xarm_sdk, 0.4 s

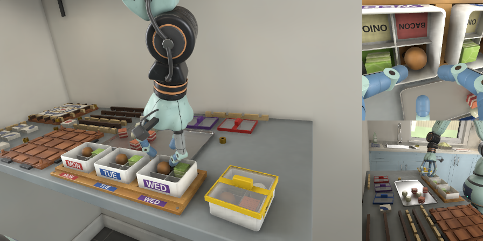R 350 -21 916, 8 33 -94, 26 90 34, 41, tips 0 -29 146, 25 15 146, -25 14 146. Base. Camera 63 -368 1146, 66 67 -34, 68 -73 -11
arm.set_servo_cartesian([350.2, -20.8, 916.4, 160.1, -0.5, 164.1])
arm.set_gripper_position(247)
arm.move_thumb(0.0, -28.5, 146.4)
arm.move_index(25.1, 14.5, 146.3)
arm.move_middle(-24.6, 14.4, 146.3)
base.move(0.0, 0.0, 0.0)

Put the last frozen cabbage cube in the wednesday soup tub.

arm.set_servo_cartesian([347.8, -24.5, 916.1, 160.2, -0.5, 164.1])
arm.move_thumb(0.0, -28.4, 146.4)
arm.move_index(25.2, 14.5, 146.2)
arm.move_middle(-24.8, 14.7, 146.3)
base.move(-0.1, 0.0, 0.0)
